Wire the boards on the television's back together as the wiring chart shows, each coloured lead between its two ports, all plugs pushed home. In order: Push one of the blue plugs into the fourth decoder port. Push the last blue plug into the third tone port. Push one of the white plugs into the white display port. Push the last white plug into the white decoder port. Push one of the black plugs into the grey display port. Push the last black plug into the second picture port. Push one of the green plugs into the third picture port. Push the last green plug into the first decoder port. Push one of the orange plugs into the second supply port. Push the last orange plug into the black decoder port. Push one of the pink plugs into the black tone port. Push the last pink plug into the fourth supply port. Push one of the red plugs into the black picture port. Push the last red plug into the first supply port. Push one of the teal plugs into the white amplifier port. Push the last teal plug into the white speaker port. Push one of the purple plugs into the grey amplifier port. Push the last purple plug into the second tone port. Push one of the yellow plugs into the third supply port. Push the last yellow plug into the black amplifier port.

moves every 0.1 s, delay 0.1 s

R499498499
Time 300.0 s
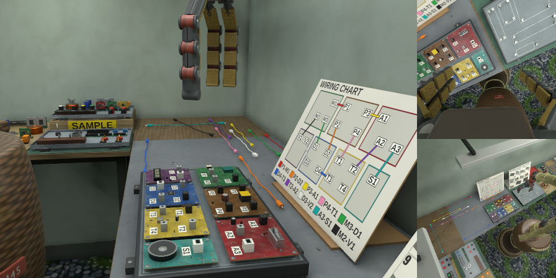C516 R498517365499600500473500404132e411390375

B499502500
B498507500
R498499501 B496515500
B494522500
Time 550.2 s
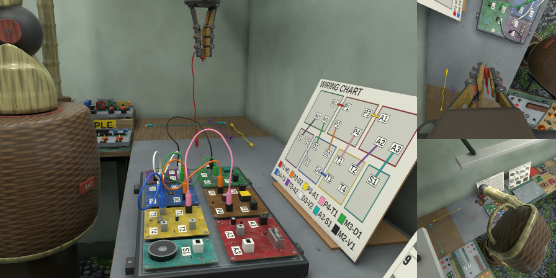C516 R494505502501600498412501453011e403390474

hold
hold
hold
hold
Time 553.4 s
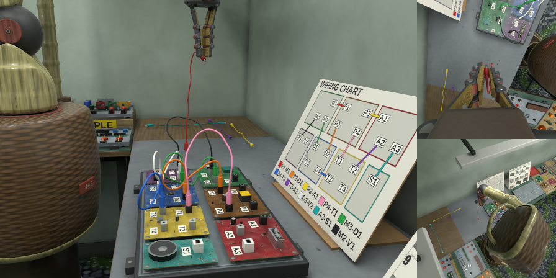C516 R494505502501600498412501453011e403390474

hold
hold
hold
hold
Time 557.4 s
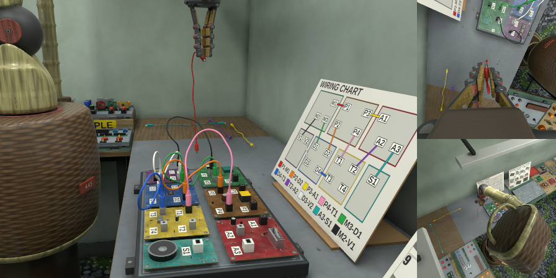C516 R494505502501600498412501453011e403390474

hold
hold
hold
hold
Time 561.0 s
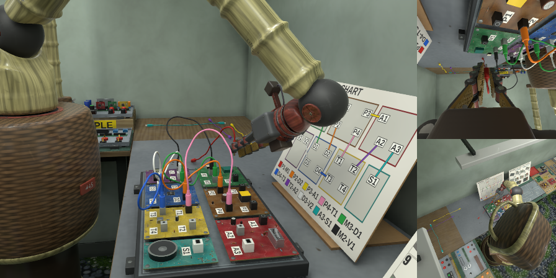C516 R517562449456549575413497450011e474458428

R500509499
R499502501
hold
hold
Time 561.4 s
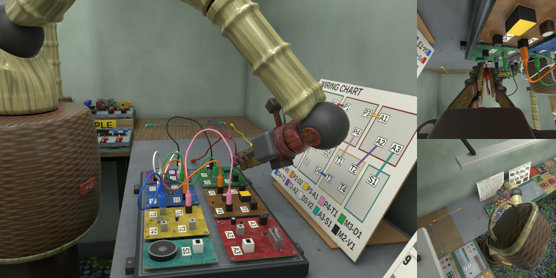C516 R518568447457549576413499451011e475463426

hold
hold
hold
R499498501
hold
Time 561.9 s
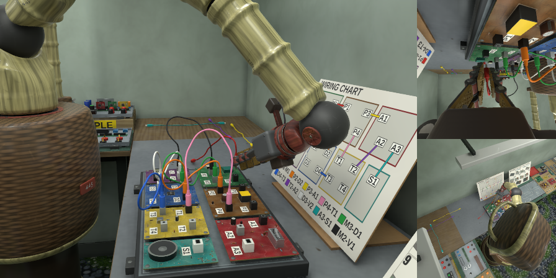C516 R518568447457549576413498451011e476463426

hold
R499499500
hold
hold
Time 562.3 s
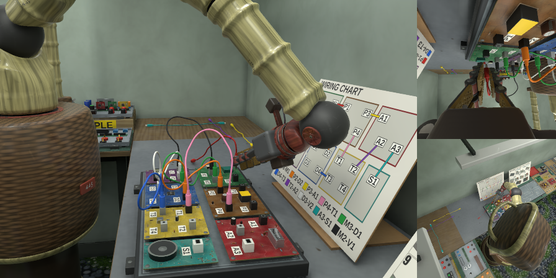C516 R518568448457549576413498451011e476463426

hold
hold
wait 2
R499500500
R498503500499501500500
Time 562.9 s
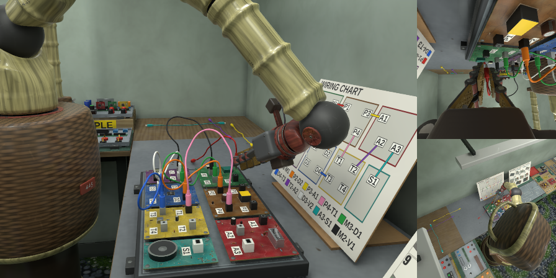C516 R518568448457549576413498451011e476463426

R498504500
R498503499499500500500
R499503499
R499503500
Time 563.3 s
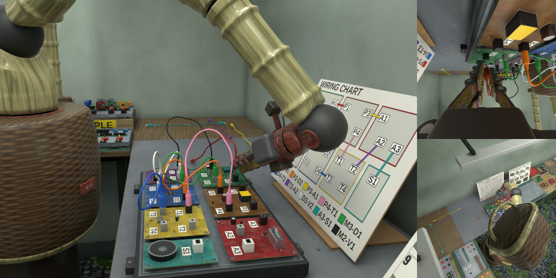C516 R518570447457550576412498452011e476464426

R498504501
R498504500
R499504500
R499504500
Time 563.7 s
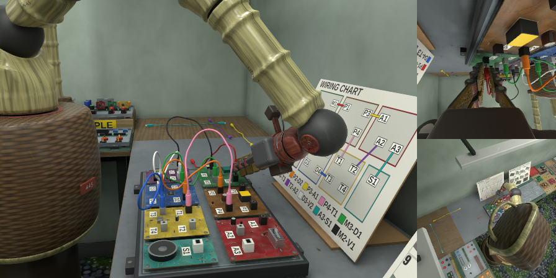C516 R518572448457550575412497452011e476465426

R499505500
R499506500
R499507500
R499507501
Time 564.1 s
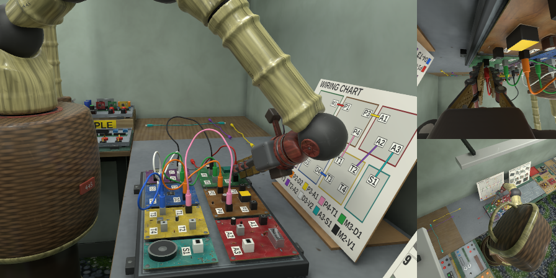C516 R518574447457549576413498452011e477468425

hold
hold
hold
R499501501
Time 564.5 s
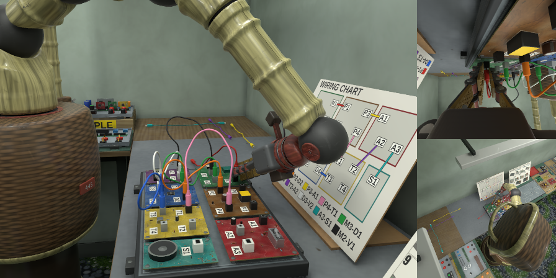C516 R518575447457549576413498452011e477469425

R499499500499500500510
R499499500499500500509
hold
hold
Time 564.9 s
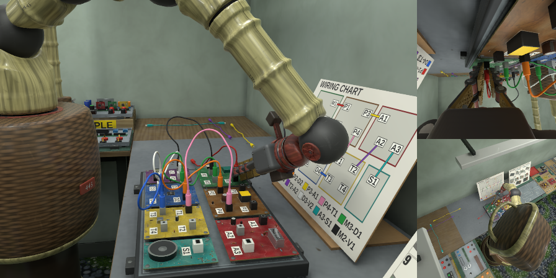C516 R518575447456549576413497452010e477469425

hold
R499497500
R498497500500500499500
R498497500500500498500
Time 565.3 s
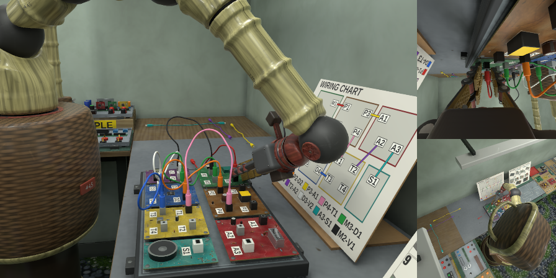C516 R518575447457549575413497452020e477468425

R498496501
R498495501499499498500
R499495501499499498500
R499496501
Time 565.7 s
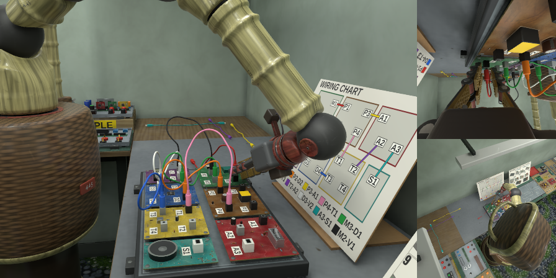C516 R518574447457551575413499451020e476466426

hold
hold
R499498500500500500480
hold
hold
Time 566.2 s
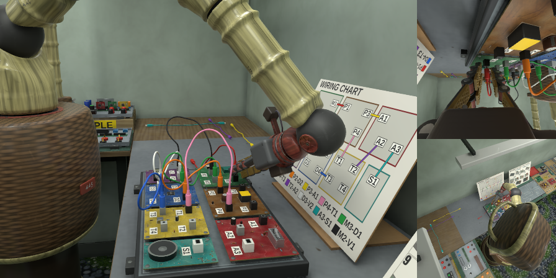C516 R518574448458551575413499451020e476465426

hold
hold
hold
hold
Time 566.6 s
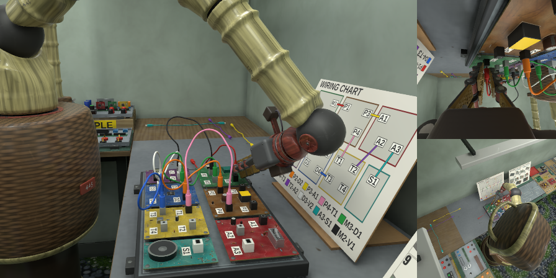C516 R518573448458551575413499451011e476465426

hold
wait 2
R499499500
R499501500
R499502499
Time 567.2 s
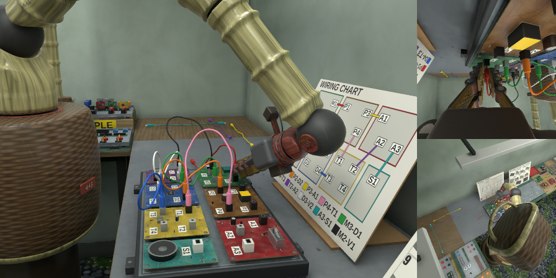C516 R518573448457551575413499451010e476465426

R499504500500500499500
R499505500
R499506500
hold
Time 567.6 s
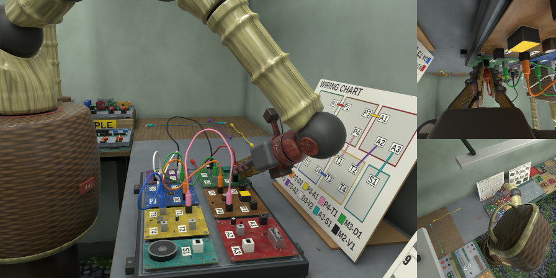C516 R518574447457550575413500451010e476467426

hold
hold
R499500501
R499499500499500499511
hold
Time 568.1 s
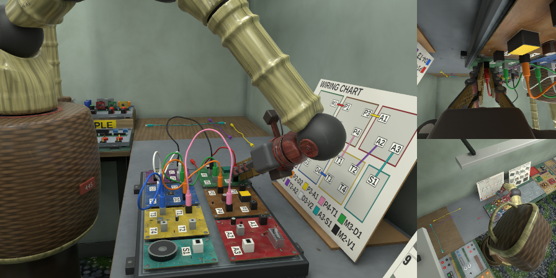C516 R518575447457551575413500451010e477467426

R499498500
hold
hold
hold
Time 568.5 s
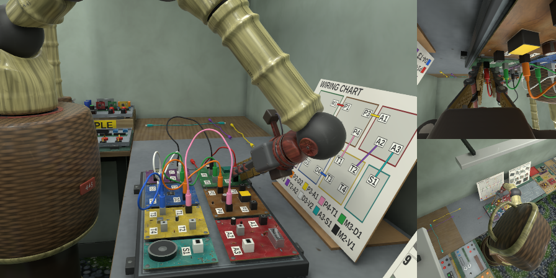C516 R518575447458551575413500451017e476466426

R499497499
R502492493
R506485487
R508472483
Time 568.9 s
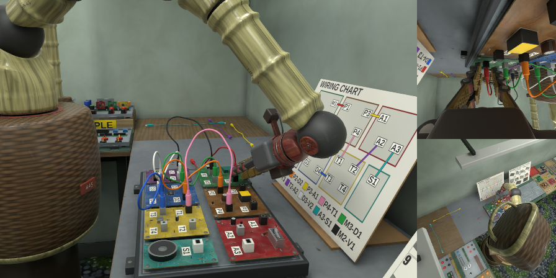C516 R518574446458552574413500451021e476466425

R508459483
R506445487
R502438494501499499500
R500437501503493492500
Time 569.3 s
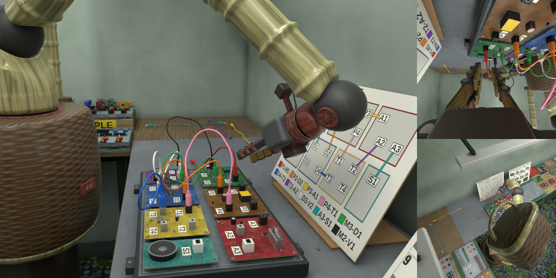C516 R522558439458552575413500451021e474458424

R497442507506487484500
R492452518508483479500
R488464527509481477500
R485478534509479477500
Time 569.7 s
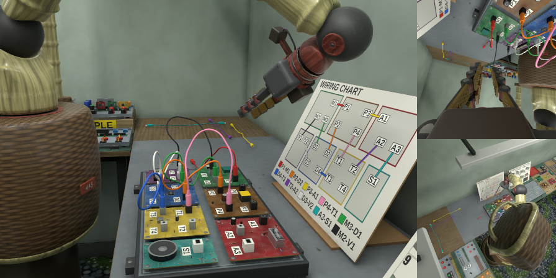C516 R521533442458555572424522438021e467440429

R484489538509478477500
R484496538510478477500
R484497536510478477500
R484498535510478477500
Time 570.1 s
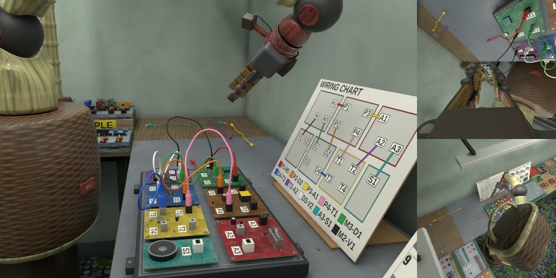C516 R515527458456561566460553425021e460427440

R484498535510477477500
R484498534509476478500
R485497533509476478500
R485497533510476479500
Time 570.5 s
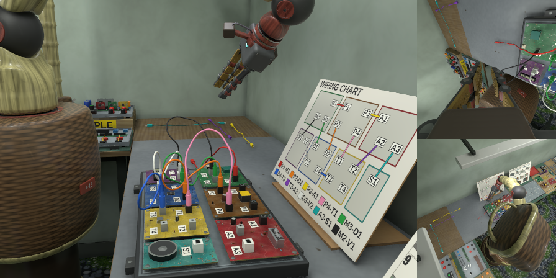C516 R508527474456567560508570429021e454419451

R485497533510475479500
R484500534510475480500
R484503534509474480500
R486511531509474481500
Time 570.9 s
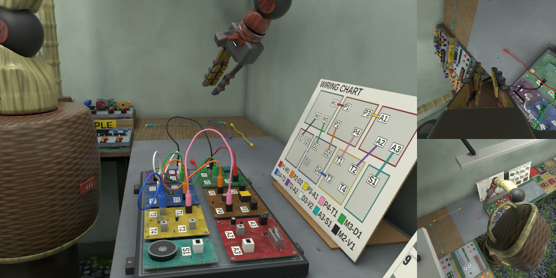C516 R502527489457572554554569451021e447414460

R488520526509474482500
R491531517510474482500
R494537510510474482500
R497543504509474483500
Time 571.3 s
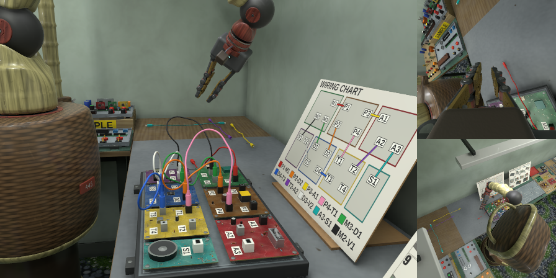C516 R497537501457577547584553488021e446415467

R498547501507475485500
R497553501505483489500
R495558504503491493500
R491554507
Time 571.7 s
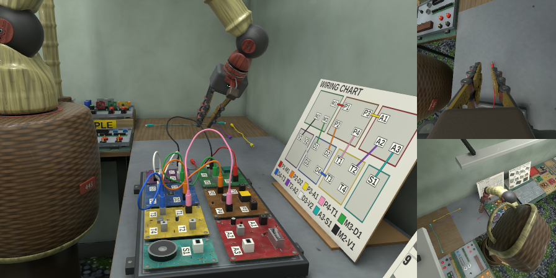C516 R496558502458581541591535525021e453424470

R489545509500500498500
R488532509
R489520508
R494508505
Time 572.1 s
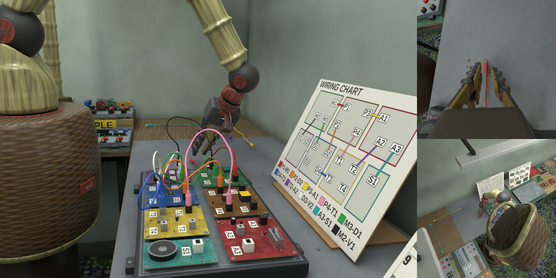C516 R492579506458581541590532528021e460436473

R497501501
hold
hold
hold
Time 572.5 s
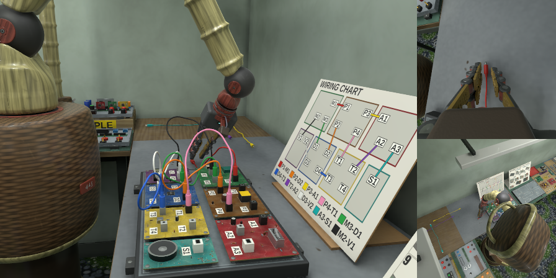C516 R491581507459582541591531528021e460437474

hold
R498499500
R496501501
R496502501499500499500
R496502501
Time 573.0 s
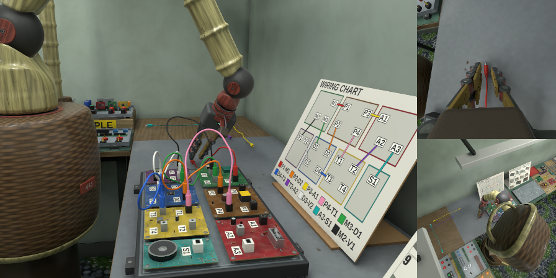C516 R490582508460582541591531527021e460437474

R497502501
R497502500
R498502500
R497502500
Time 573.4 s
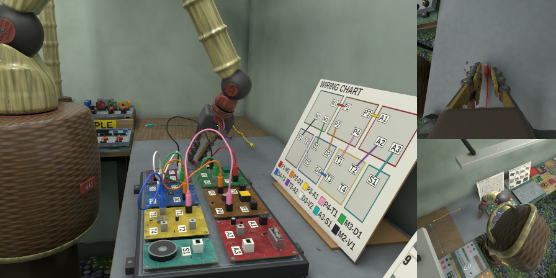C516 R489584508460582540591531527021e460437475

R497502501
R497501502
R496501502
R496501502
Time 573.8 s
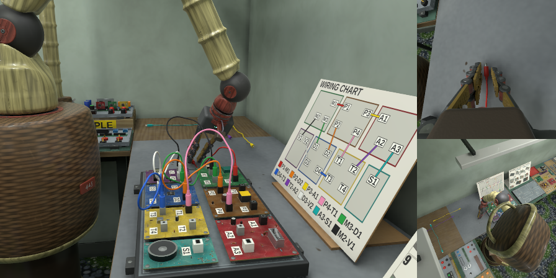C516 R489585509460582540591531527021e461438475

R497501503
R497501503
R496503503500500500503
R499498499500500500503
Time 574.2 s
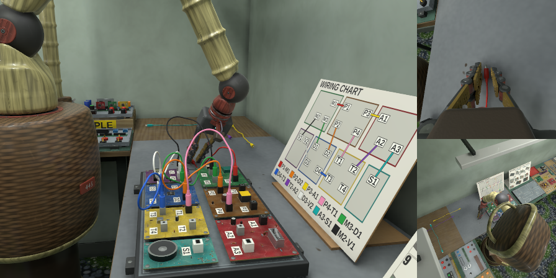C516 R488586510460583540591531527021e461439476

R498498498500500501503
R499499498501500500503
hold
R499499499500500500500
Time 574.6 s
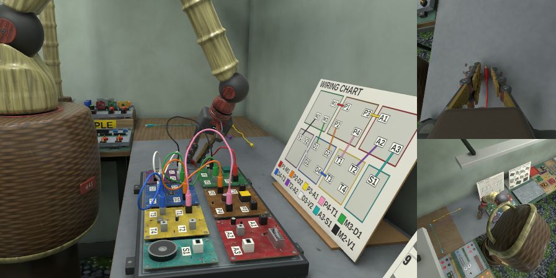C516 R488586510460582540591530528024e461439476

hold
R499500499500500500484
R498501499
R498502499
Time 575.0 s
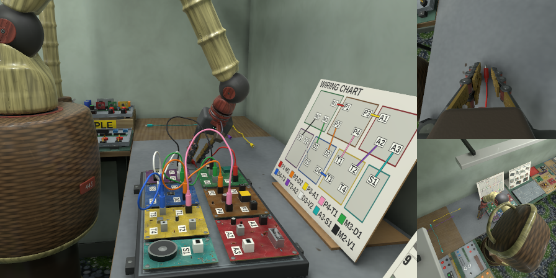C516 R488586510460582541591530528024e461439476

hold
hold
hold
hold
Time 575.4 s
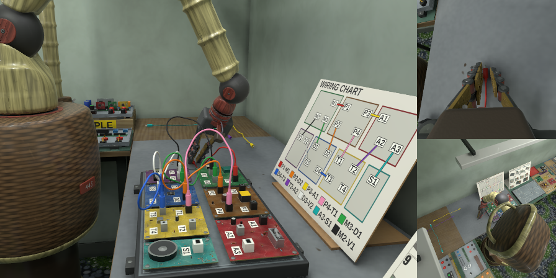C516 R488586510460582541591530528014e461439476

hold
hold
R498490497499500500497
R499478496499501501497
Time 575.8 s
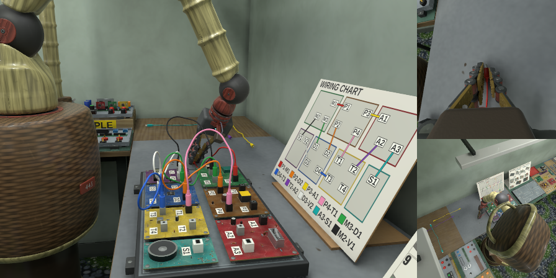C516 R488586510460582540591531528011e461439476

R502465494499504502497
R502458490498507504497
R504452486496514509497
R506449483495520513500
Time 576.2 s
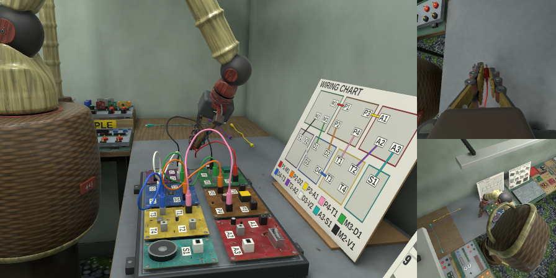C516 R489571507460582542592535519011e456430473

R507450481494523516500
R507453481493525518500
R506455482492525519500
R505456483492525519500
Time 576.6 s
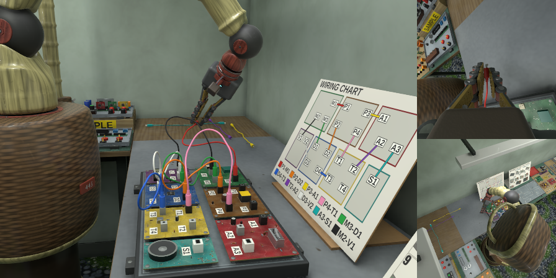C516 R492550499458577548581556482011e450420467

R506459481492525519500
R508462477492524520500
R510468472492524521500
R512474468492524521500
